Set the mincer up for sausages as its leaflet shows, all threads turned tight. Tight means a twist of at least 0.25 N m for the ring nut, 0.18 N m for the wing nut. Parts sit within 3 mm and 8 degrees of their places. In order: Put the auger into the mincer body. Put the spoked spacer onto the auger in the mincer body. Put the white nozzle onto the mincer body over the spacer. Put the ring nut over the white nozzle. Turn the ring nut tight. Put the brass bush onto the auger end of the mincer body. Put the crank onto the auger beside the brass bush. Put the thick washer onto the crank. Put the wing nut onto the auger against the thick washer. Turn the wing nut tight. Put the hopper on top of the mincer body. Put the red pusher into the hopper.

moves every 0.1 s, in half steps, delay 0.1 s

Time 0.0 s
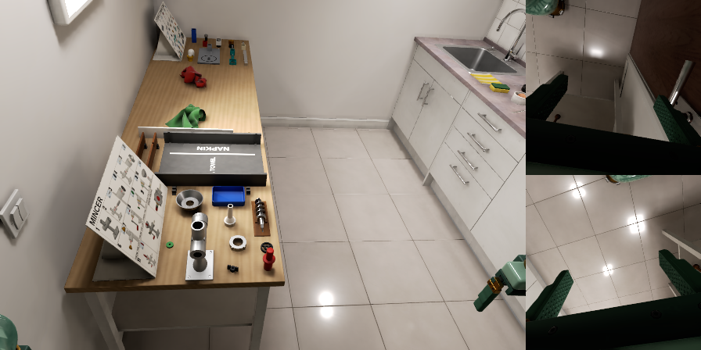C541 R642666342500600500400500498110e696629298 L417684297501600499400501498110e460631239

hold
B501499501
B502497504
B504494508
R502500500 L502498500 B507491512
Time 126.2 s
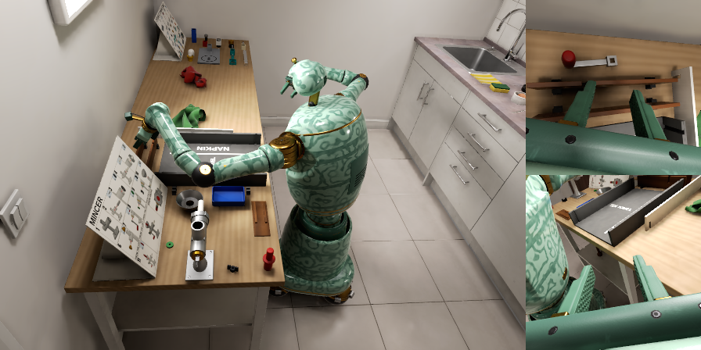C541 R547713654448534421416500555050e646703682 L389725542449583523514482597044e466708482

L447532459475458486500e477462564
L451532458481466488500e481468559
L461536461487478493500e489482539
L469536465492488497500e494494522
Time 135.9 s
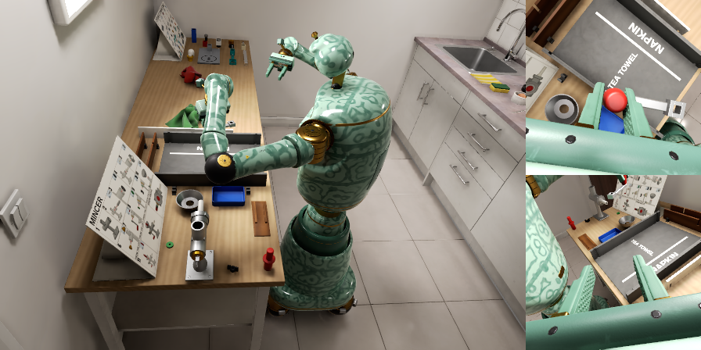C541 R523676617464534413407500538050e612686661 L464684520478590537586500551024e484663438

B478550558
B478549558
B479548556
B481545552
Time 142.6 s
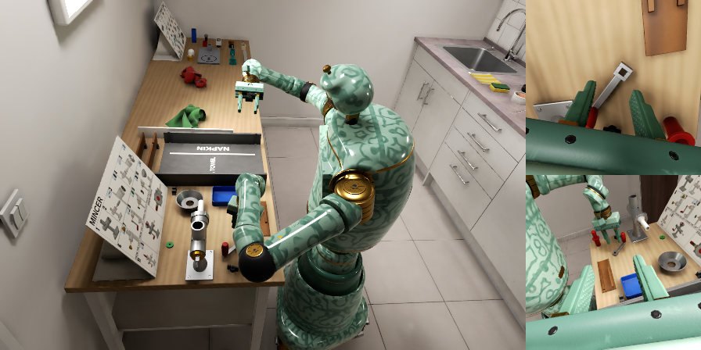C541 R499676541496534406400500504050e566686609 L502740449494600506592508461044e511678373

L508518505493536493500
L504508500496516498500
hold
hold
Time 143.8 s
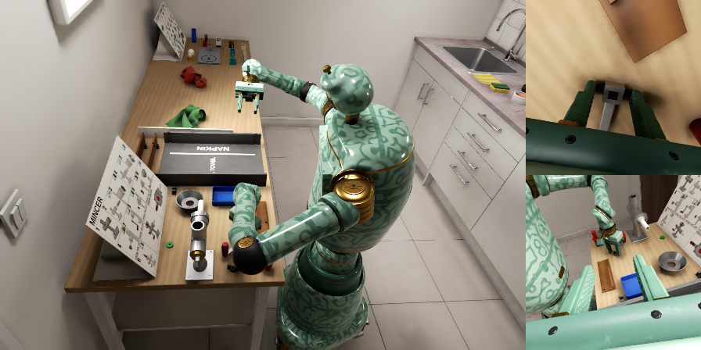C541 R499676541496534406400500504050e566686609 L505756450501600499576499435044e508683380

hold
hold
L502496500502500500500
L502494500
hold
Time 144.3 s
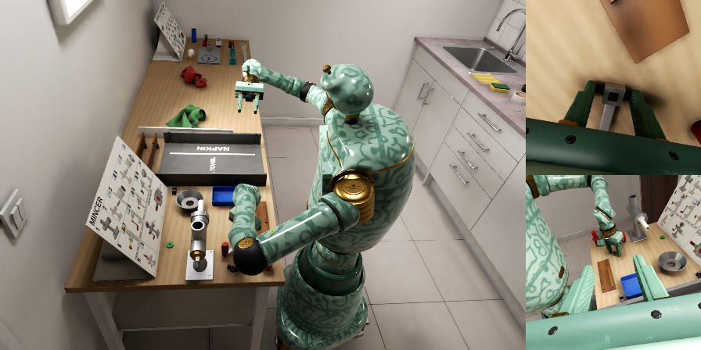C541 R499676541496534406400500504050e566686609 L505756450501600500576499435044e508684379

hold
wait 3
L500498500500500500460
L500498500500500500460
L502500500500500500468
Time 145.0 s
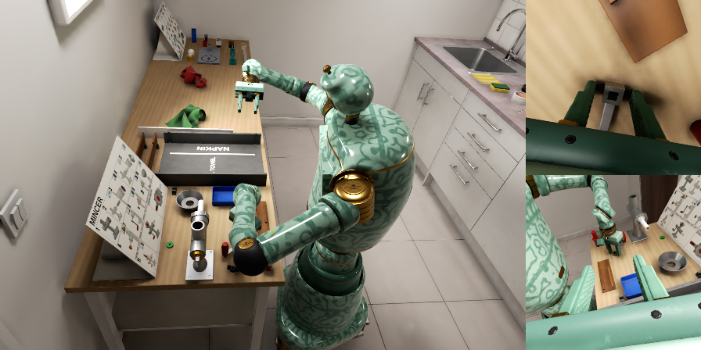C541 R499676541496534406400500504050e566686609 L504756450501600500576499435032e508683379

L502500500
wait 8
L502490500
L502474500
L498440498504498500500
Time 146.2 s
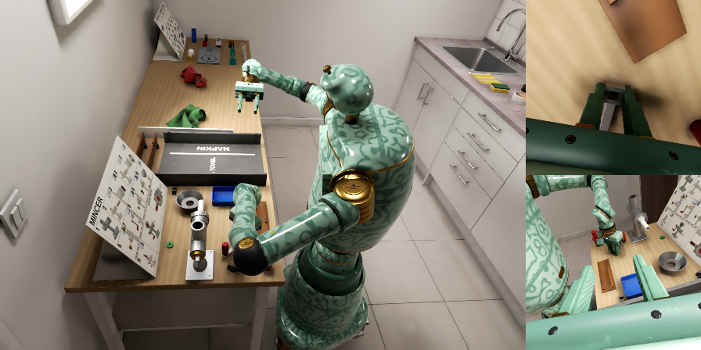C541 R499676541496534406400500504050e566686609 L505754450501600500576499435023e508682379

L496408496510496501500
L497386492518492500500
L495374488526488500500
L488372479532484501500
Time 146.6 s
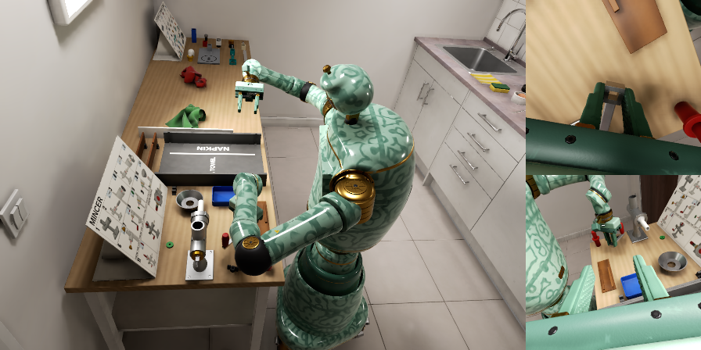C541 R499676541496533406400500504050e566686609 L504734449501599510579506438023e512672369

L483376468534484499500
L478380454536484497500
L475386444538484497500
L468396431543484496500
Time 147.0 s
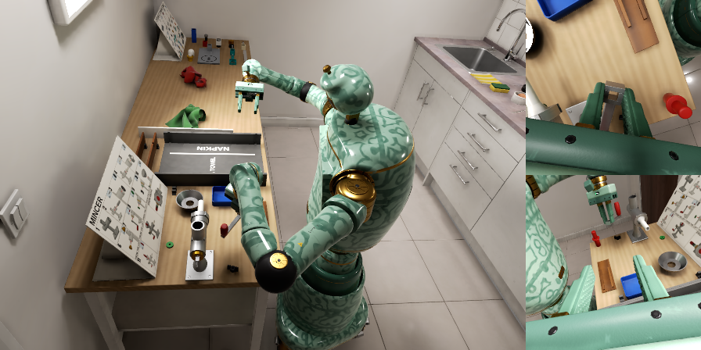C541 R499676541496533406400500504050e566686609 L500712443499595532585518450023e523667357

L461408418545484494500
L456424406545482492500
L452442398547482492500
L449464393549482490500
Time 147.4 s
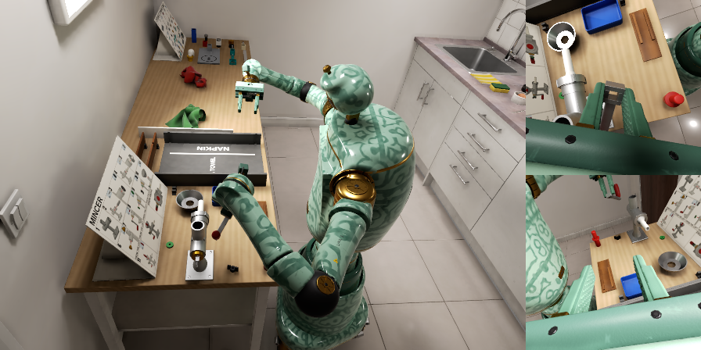C541 R499676541496533406400500504050e566686609 L493692427497580559591527468023e544665344

L447486391551484488500
L447514393554486484500
L448540403556486483500
L454568424554488482500
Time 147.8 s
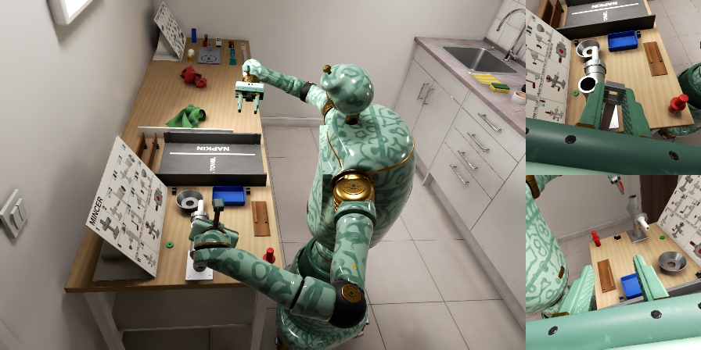C541 R499676541496534406400500504050e566686609 L482689404495553585596526489023e555666340

L461590444552490482500
L470608469548494484500
L481614490543496486500e439568535
L490596503533498487500
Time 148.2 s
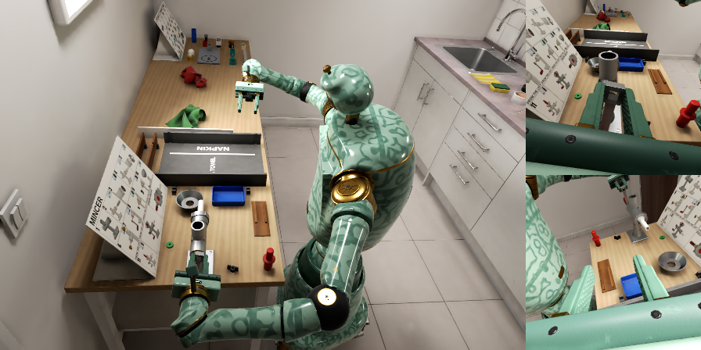C541 R499676541496534406400500504050e566686609 L473706391493518598599515505023e547676343

L493570507523498490500
L499538508512500495500
L501512506
hold
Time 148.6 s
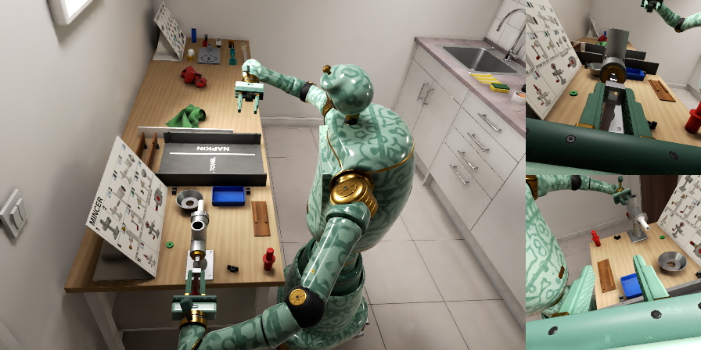C541 R499676541496534406400500504050e566686609 L472722391491499600599507509023e539687350

hold
hold
hold
L498502518498500500500
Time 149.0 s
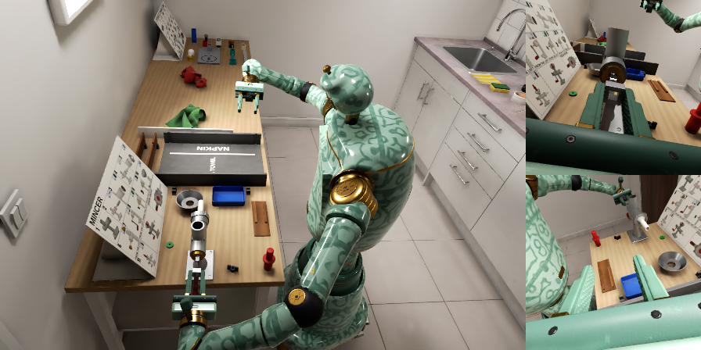C541 R499676541496534406400500504050e566686609 L472722392492500600599507508023e539687350

L497502534496500502500
L497502534
L500500524
L501500512
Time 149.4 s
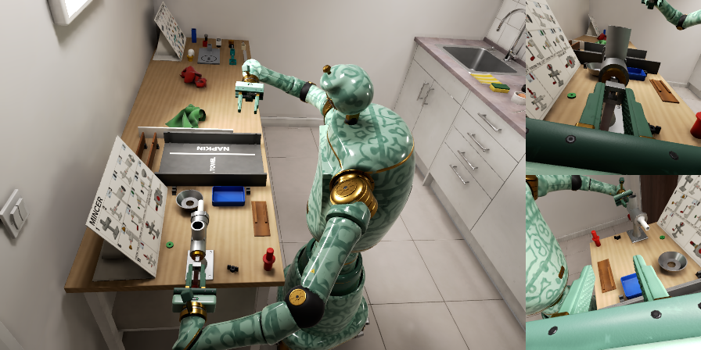C541 R499676541496534406400500504050e566686609 L471722398492501600599508508023e539687350

hold
hold
L500498500502498500500
hold
L500498504
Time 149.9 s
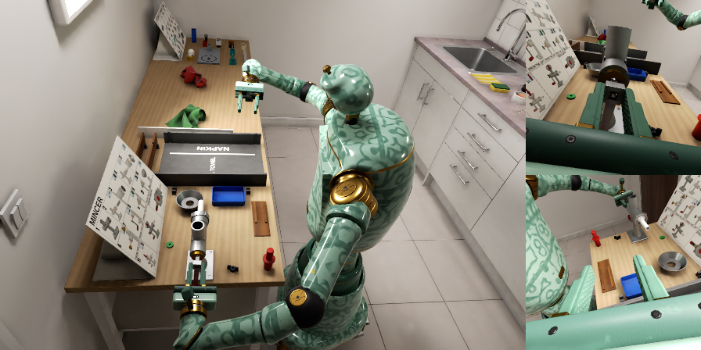C541 R499676541496534406400500504050e566686609 L471722399491501600599508509023e539687349

L499498506
L501498508
L501498506
L500498504
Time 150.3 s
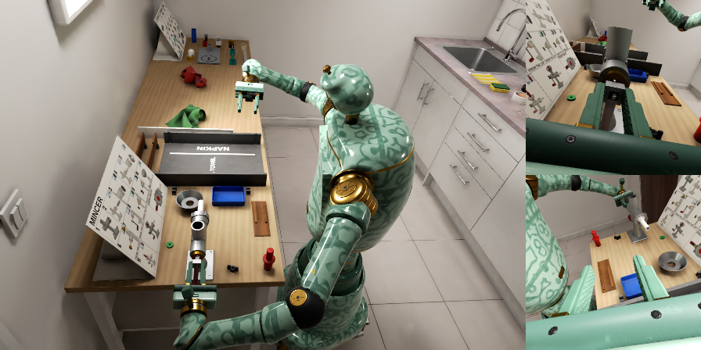C541 R499676541496534406400500504050e566686609 L471722400491501600599508509023e539687349

L500498502
hold
hold
L502498502
L501498506
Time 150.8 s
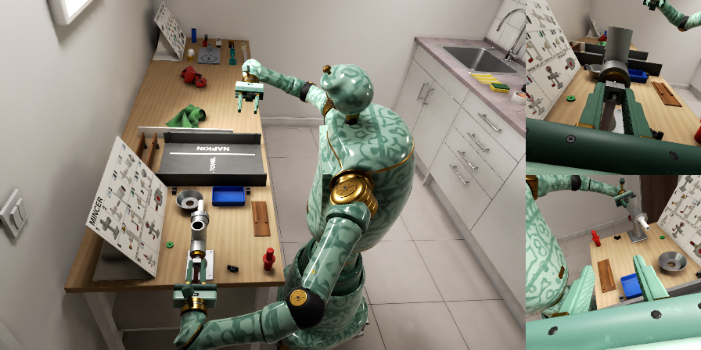C541 R499676541496534406400500504050e566686609 L471722400491501600599508509023e539687349

L501498508
L499500508
L499500508
L501498508
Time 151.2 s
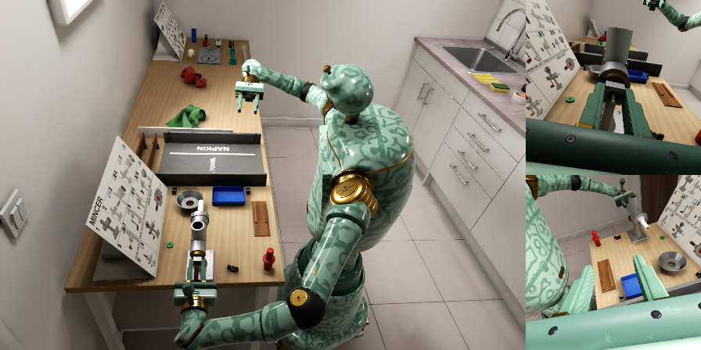C541 R499676541496534406400500504050e566686609 L471722402491501600599508509023e539687350

L501498506
hold
hold
L500500500500500500517
hold
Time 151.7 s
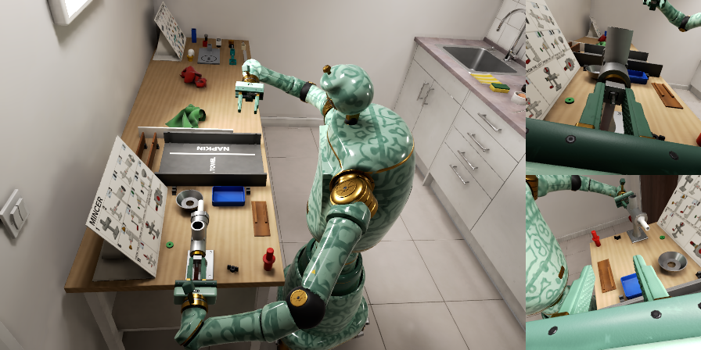C541 R499676541496534406400500504050e566686609 L471722403491500600599508509023e539687349

hold
hold
hold
L503498490
L504498478
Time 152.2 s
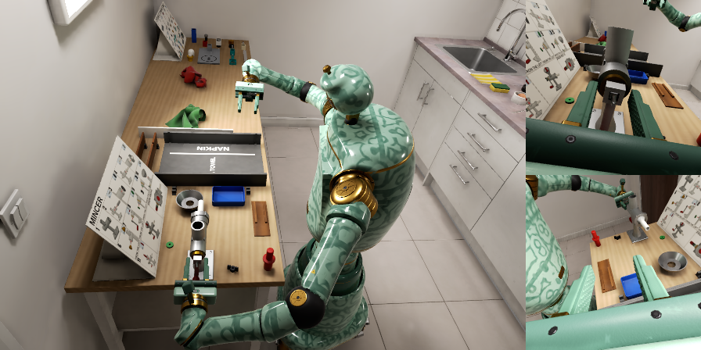C541 R499676541496534406400500504050e566686609 L470722403491500600599508509040e539687350

L505498464
L504500454
L503500466
hold
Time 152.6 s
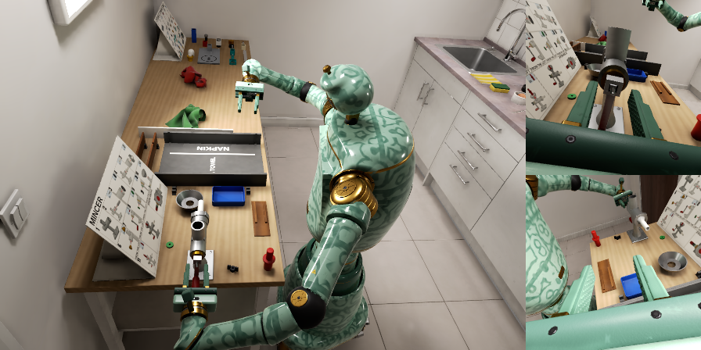C541 R499676541496534406400500504050e566686609 L471722395491501600599508509040e539687349

hold
hold
L500476502494502505503
L498448506483502511500
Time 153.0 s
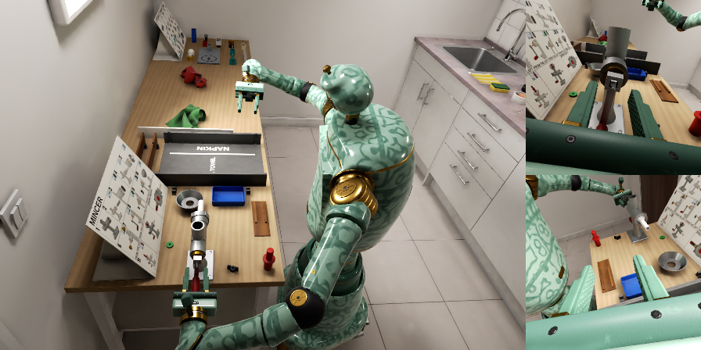C541 R499676541496534406400500504050e566686609 L471722394491501600599508509040e540686349

L495418512471502516500
L492398519462502519500
L484394529456504522500
L475398540452508526500
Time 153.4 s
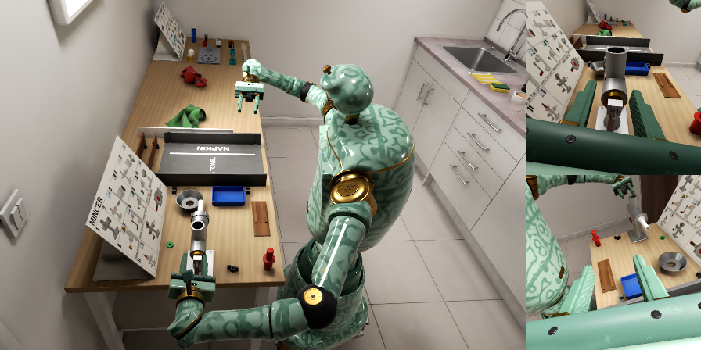C541 R499676541496534406400500504050e566686609 L469704398492522597598521503043e545674344

L465414555450512526500e461458515
L460434567450514526500
L456458573448516524500
L453480576448520524500
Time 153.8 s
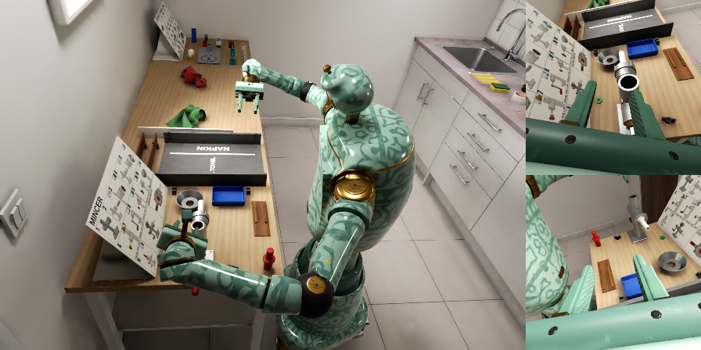C541 R499675541496534406400500504050e566685609 L463689408493551586592536486043e538668347

L449506580448522522500
L449532580448524518500
L452558574448526516500
L456580569449526514500
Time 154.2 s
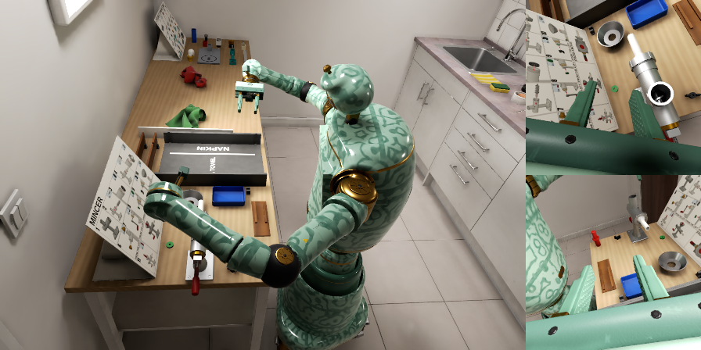C541 R499676541496534406400500504050e566685609 L451691426496581558580537453043e515660365

L463598557453526512500
L470610546457526508500
L477620534459524505500
L482624525464522503500
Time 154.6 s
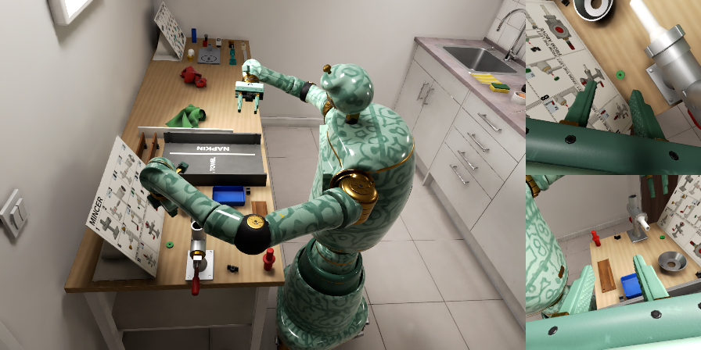C541 R499676541496534406400500504050e566685609 L443712438498596529566523429043e504661384

L489628515466522501500
L493626507470520501500
L498604504476516500500
L500576500484510501500
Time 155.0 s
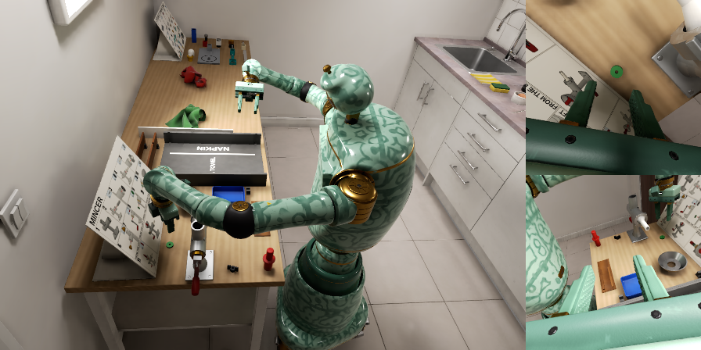C541 R499676541496534406400500504050e566685609 L441737441500600506554505416043e499669398

L502542498490506499500
L502516498
hold
hold
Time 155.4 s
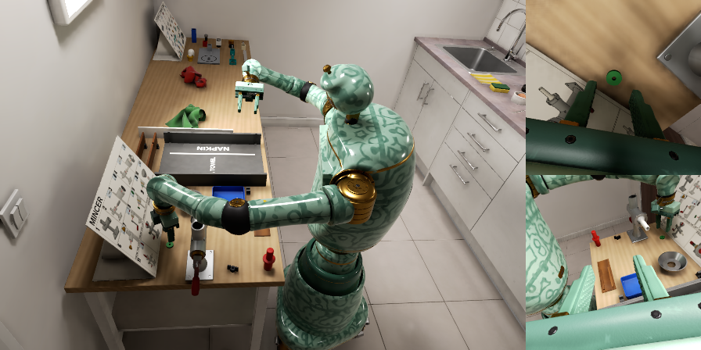C541 R499676541496534406400500504050e566685609 L440744441500600500551500414043e499672401

L502522498
L500544498502500500500
L500550498
L500542498
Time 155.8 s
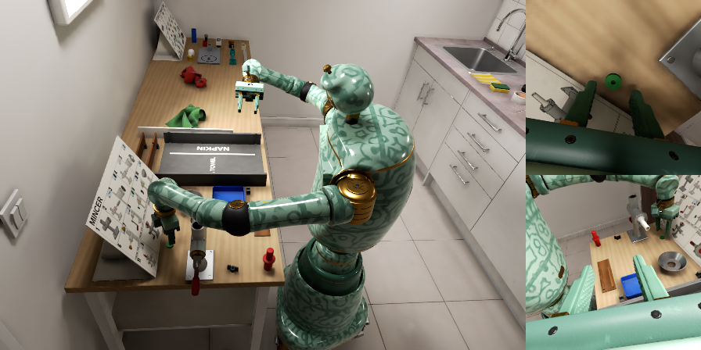C541 R499676541496534406400500504050e566685609 L440750441500600500551500414043e499676402

L502532498
L502522500500500502500
hold
L500502500
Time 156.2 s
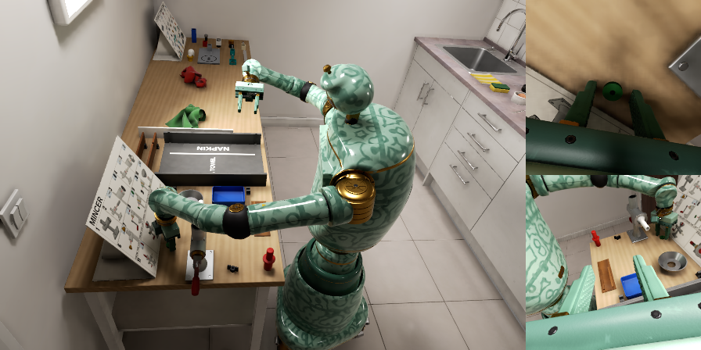C541 R499676541496534406400500504050e566685609 L441756440500600500551500414043e499679403

hold
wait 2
L502498500500500500460
L500498498500500500460
L500500498500500500465
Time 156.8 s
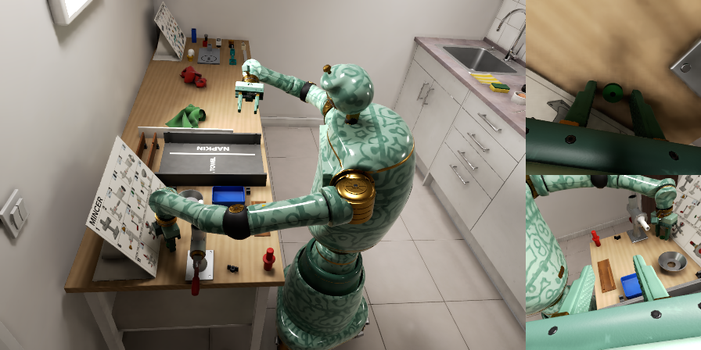C541 R499676541496534406400500504050e566685609 L441757441500600500551500414023e499679403

hold
hold
hold
L502488500
L502470500
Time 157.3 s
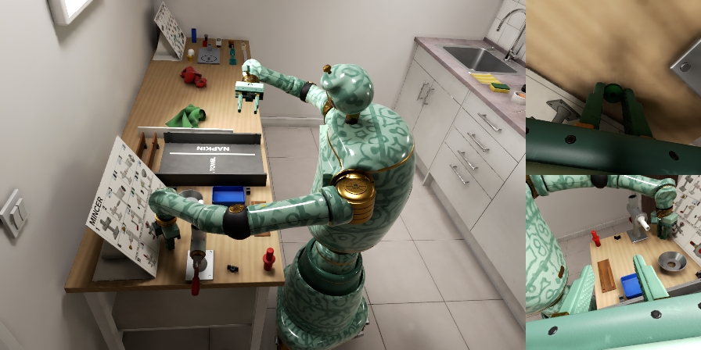C541 R499676541496534406400500504050e566685609 L441757440500600500551500414023e499679403

L502438498504496500500
L504410496510492499500
L507388493520486500500
L509376491528482498500
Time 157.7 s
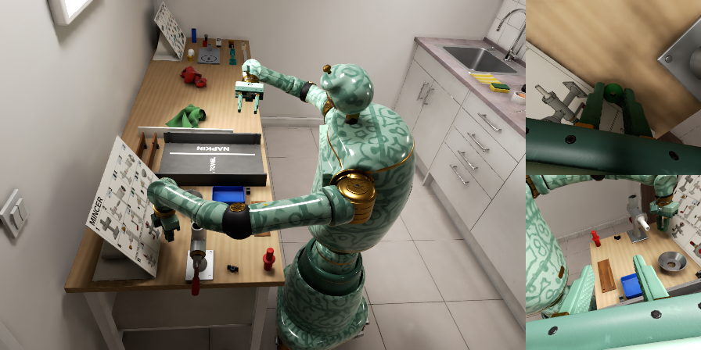C541 R499676541496533406400500504050e566685609 L441739440499600507556507417023e500670394

L514372481532478499500
L518374473534476497500
L523380462539476495500
L528384452541476491500
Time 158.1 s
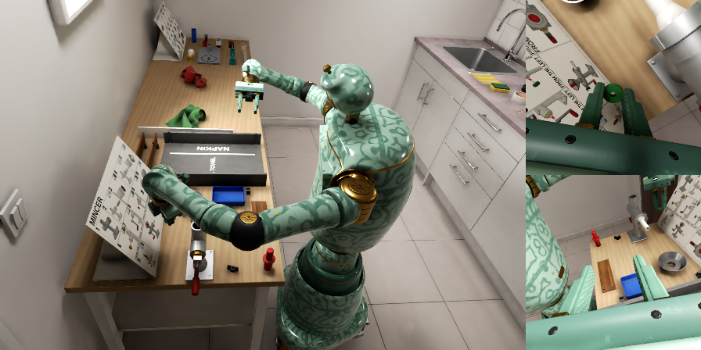C541 R499676541496533406400500504050e566685609 L444713435497595531569525432023e507661377

L535392439545474490500
L542404427547472488500
L547422416550472484500
L552440408552474480500
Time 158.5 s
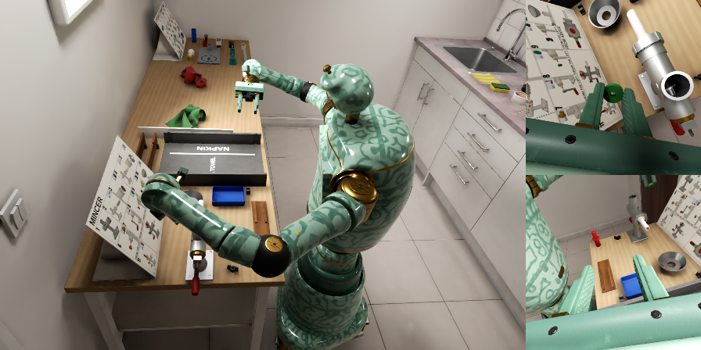C541 R499676541496533406400500504050e566685609 L451695422494583556581536454023e517661364

L554464406554476478500
L554488406556476475500
L549516414557478473500
L547538424557482473500
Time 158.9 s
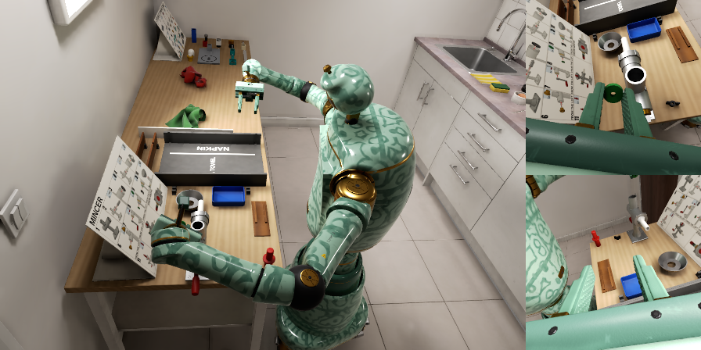C541 R499676541496534406400500504050e566685609 L462689403493557582593534484023e535666349

L539566439555486471500
L534588457553488470500
L524606478551492470500
L515608493544496474500
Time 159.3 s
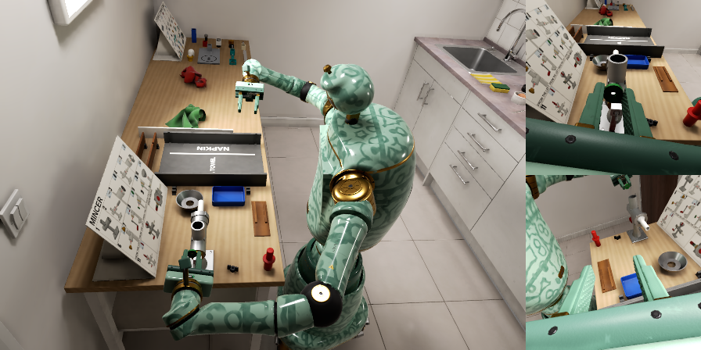C541 R499676541496534406400500504050e566685609 L470707391492518598599513506023e544677345

L508592505534498479500e463556529
L505568508523498486500
L503536506511498493500
hold
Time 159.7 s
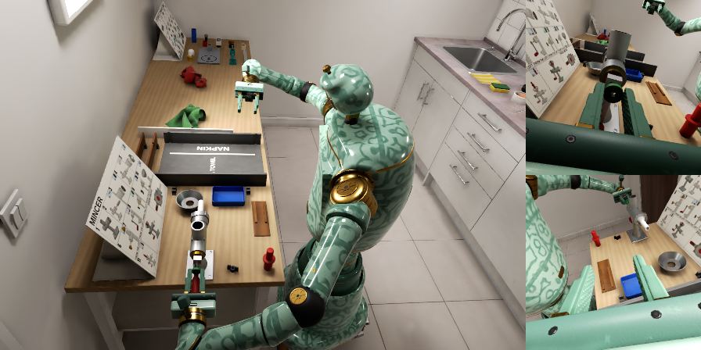C541 R499676541496534406400500504050e566686609 L472722392491500600600500509023e539685349

hold
hold
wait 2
L500500504
L499500510498502500500
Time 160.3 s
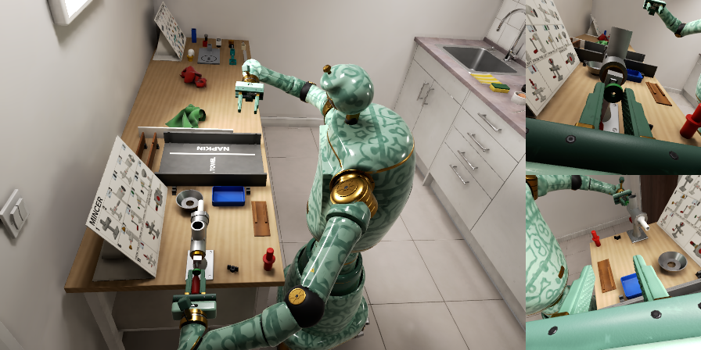C541 R499676541496534406400500504050e566686609 L472722392491500600600500509023e539686350

L499500512
L499498510
hold
hold
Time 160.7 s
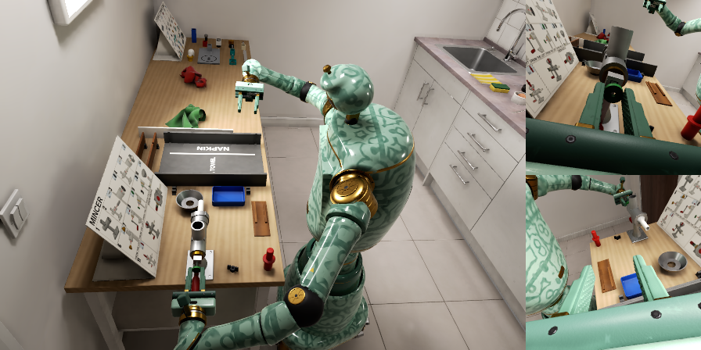C541 R499676541496534406400500504050e566686609 L471722395492501600600500508023e538686350

hold
L502500500498500498500
L502500502
L500498504
L499498506
L499498506
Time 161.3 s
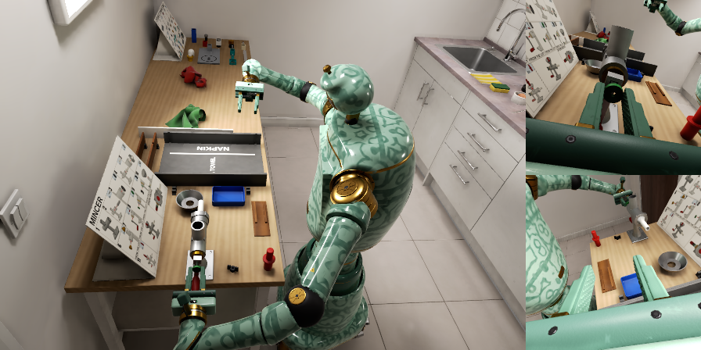C541 R499676541496534406400500504050e566686609 L471722395492502600600499508023e539686350

L499500506
hold
L502498502
hold
